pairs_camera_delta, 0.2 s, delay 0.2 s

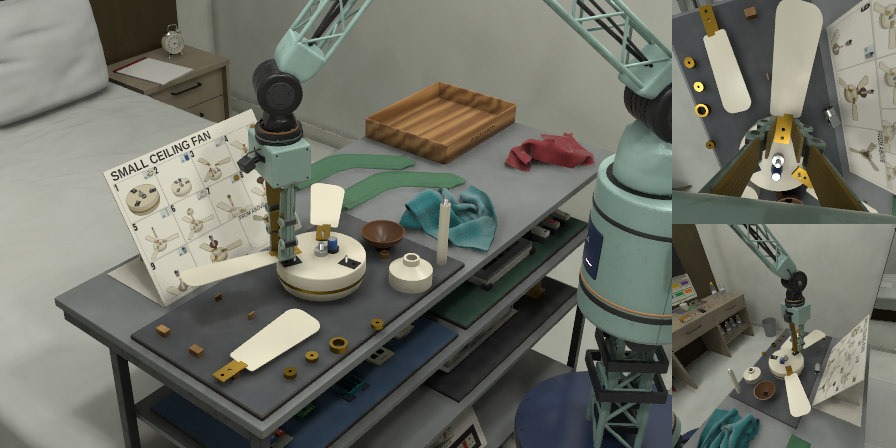R -109 41 1799, 0 86 51, -46 -45 76, 29. Base. Camera 1885, 0 -86 -51

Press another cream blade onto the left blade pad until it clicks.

position x=+0 y=+2 z=+1 rotation rx=+0.0 ry=+0.0 rz=+0.2 grip=-14 | base forward=+0 left=+0 turn_left=+0.0
